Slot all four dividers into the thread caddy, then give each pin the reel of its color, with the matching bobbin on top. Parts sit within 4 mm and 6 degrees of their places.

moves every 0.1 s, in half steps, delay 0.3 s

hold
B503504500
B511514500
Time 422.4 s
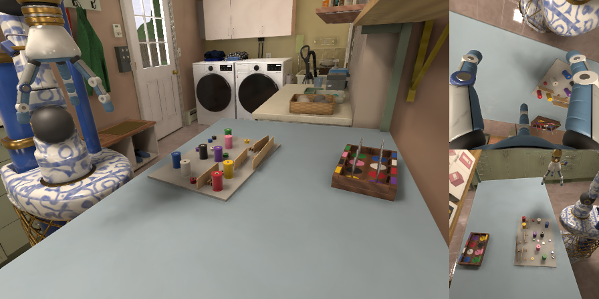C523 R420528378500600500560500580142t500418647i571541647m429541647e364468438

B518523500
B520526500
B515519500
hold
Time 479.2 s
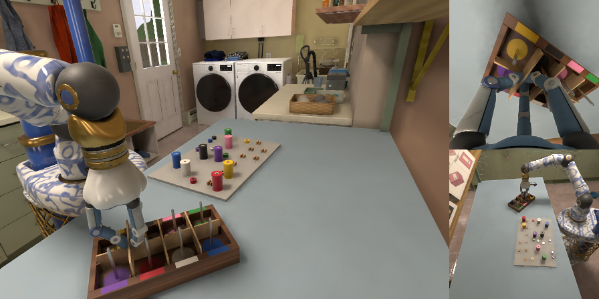C523 R456577334502600501593498537000t500491646i505503646m495503646e379505365

Rt500498499i501500499m499500499
R498500499t500498499i502501499m498501499
R498492499t500491500i510506499m489506499
R498480499t500488501i512506500m487507500
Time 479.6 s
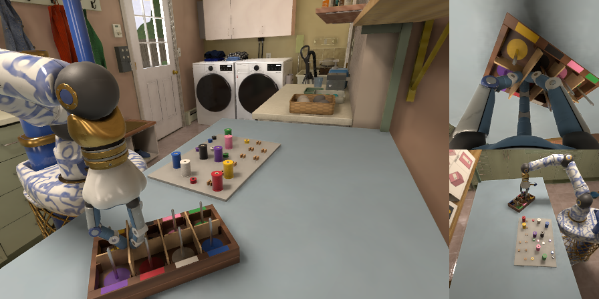C523 R456577334502600501593498537003t500488646i507505647m494504647e379505365

R496474499t500492501i509505501m487507501
R494474499t500499501m490506501e496498501
R491484498500500502500i501500501m498501501e496500501
R491496496501502504500m502499500
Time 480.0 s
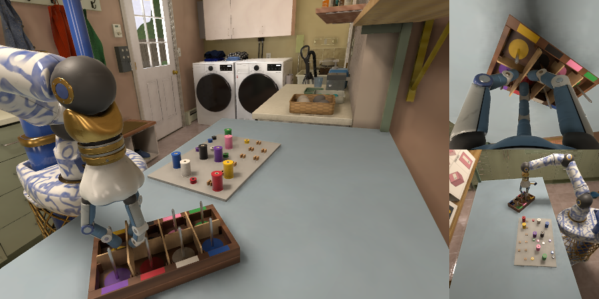C523 R455575334502600501593498537022t500479646i515509646m485509645e379504366

R495508497m504498500
R498516499i499500500
R500522500
R500524500
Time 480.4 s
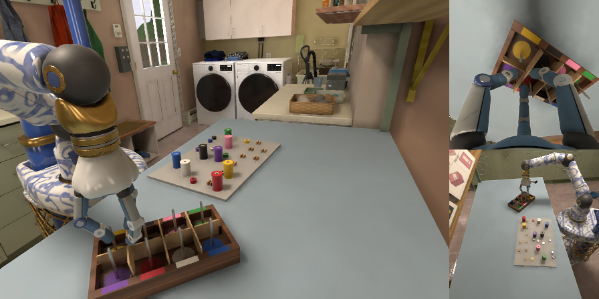C523 R453572333500600502593499536026t500480647i518510647m480511646e378504366

R500524500
R500522500m500500501
hold
R500514500500500500500
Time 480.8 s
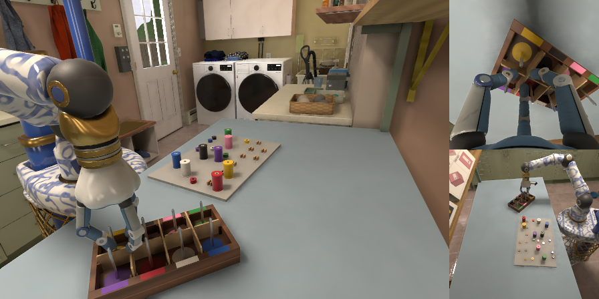C523 R453577333500600502593499536024t500480647i517510647m483510646e378505365

hold
Ri501499500
R500510500t500496501i504501501m497502501
R502490501t500490500i510504500m491505500
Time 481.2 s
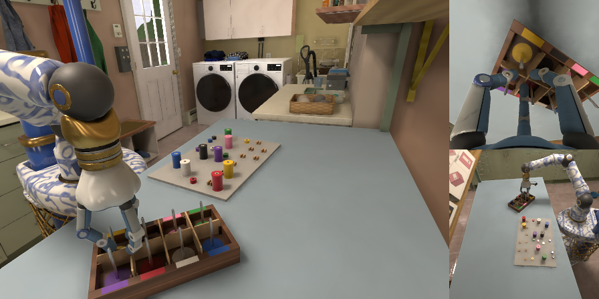C523 R453577333500600501593500536024t500480646i517510646m483510646e378505365

R506466509t500485500i514507500m487507500
R523446534500498500500t500490500i509505500m490505500e512480514
R540446562500494500500t500496500i504503500m496502500e521474518
R552462578500492500500t500501500e529474518
R557480589500490500500i499500500m501500500e535480516
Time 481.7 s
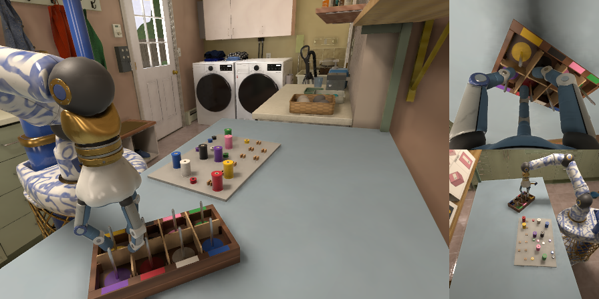C523 R453576334500600501593500536034t500474647i522512647m479512647e379503366

R559494591500490500500e540488513
R560502592500488500500e546492511
R559504591502488500500e548494511
R559506591502488500500e552496512
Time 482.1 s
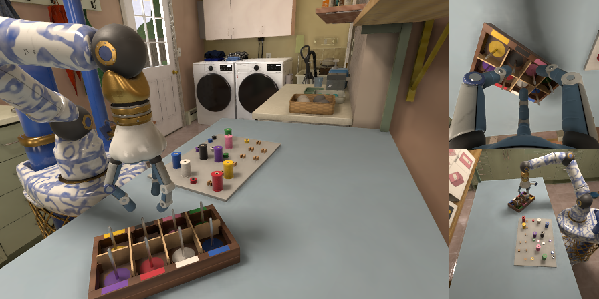C523 R464566350500600500591500542048t500468647i528516646m472516646e385498370

R559508591502490500500e557500513
R559512589500490500500e559504512
R556516585500490498500
R552522580501492498500
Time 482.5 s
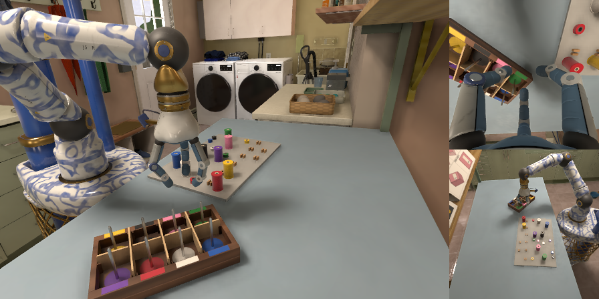C523 R477566370500600501587500549047t500468647i527516646m473516646e395497373

R539528560502494500500
R526528537
R510518516
hold
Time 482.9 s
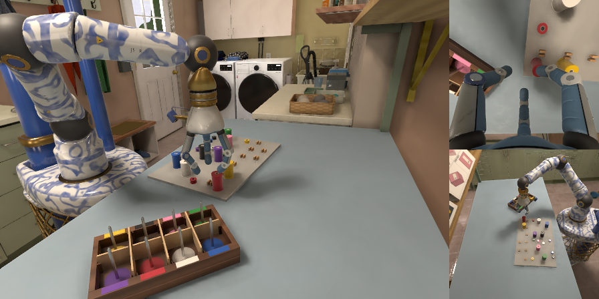C523 R489570389500600500583500555047t500468647i527516646m473516646e408498377

R500500500
hold
R500502500t500503500i498499500m502499500
R500516498500498498500t500505500i496498500m504498500
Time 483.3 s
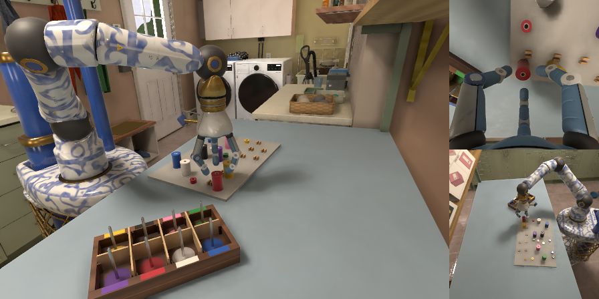C523 R492574394499600501583500556047t500468647i527516646m473516646e413499378

R499530496t500505500e501514487
R498530499t500505500i496498500m504498500
R500520500t500505500i496498500m504498500
R500510500t500505500i496498500m504498500
Rt500505500i496498500m504497500
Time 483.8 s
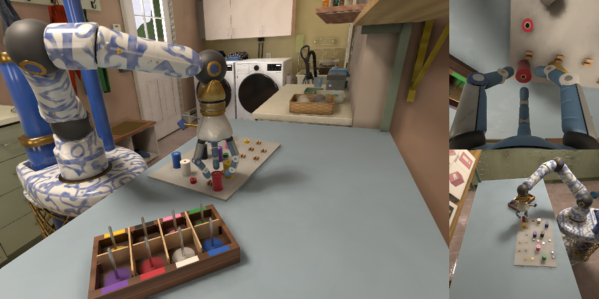C523 R492578394500600501582500557040t500473647i524514646m475514646e413500377

Rt500505500i496498500m504497500
Rt500505500i496497500m504497500
Rt500501500i500499500m504498500
Rt500503498i497497498m503498498
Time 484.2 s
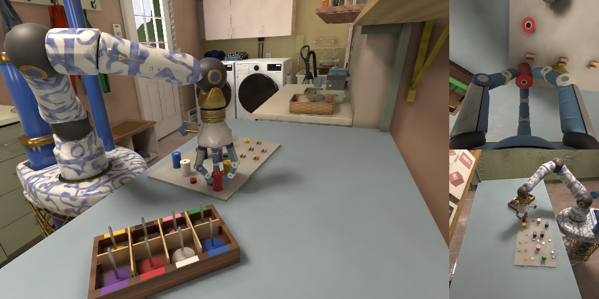C523 R492581394500600500582500557031t500478647i521512646m479512646e413502376

Rt500509496i489493495m510494495
Rt500514493i482490491m516491491
Rt500511495i486492493m512493494
hold
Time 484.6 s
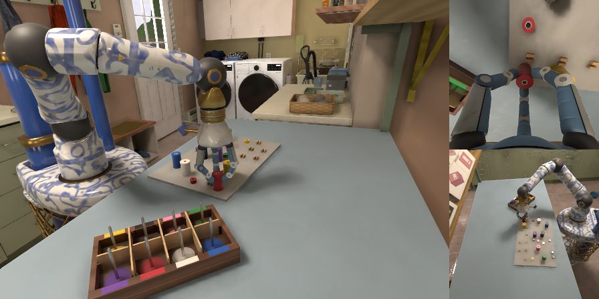C523 R492580394500600500582499557026t500480647i520511647m482510647e413501376

R498488500t500510496
R498468500
R495446487500504500500
R486432466500510500500
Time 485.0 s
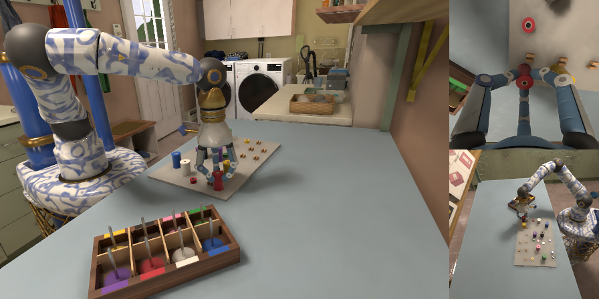C523 R492580394500600500582499557023t500482646i518511646m483510646e413501376

R475434447500516500500t500511495i487492493m513492493e463482501
R466444428500524500500t500513494i485491492m515491492e458488496
R464460418500530500500t500514494i483490491m517490491e459490494
R461472417500532502500t500515493i482489490m518490490
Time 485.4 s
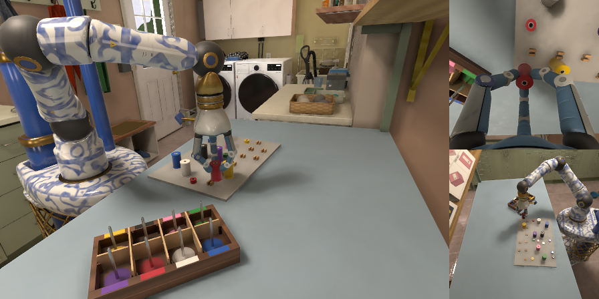C523 R491570391501600501584499554024t500481646i518511646m483510646e410497378

R461480417500534502500t500512494i485491492m515491492
R464486420500536500500t500510496i488492494m512493494
R464488422500536500500
R464490422500536500500e479506491
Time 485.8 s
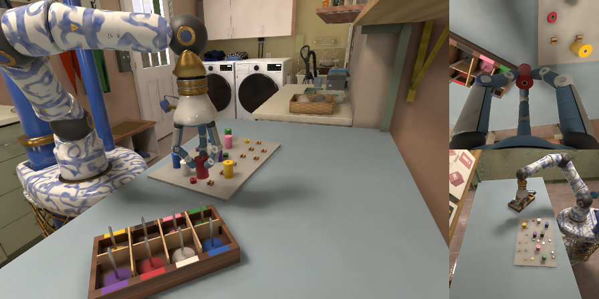C523 R483560374501600501593499536023t500482646i517511646m483510646e401495376

R464490420500536500500e483510488
R463492416499534502500e487510489
R463496414499532502500e491510488
R460502413500532500500t500511494i487492493m513492493e492516483
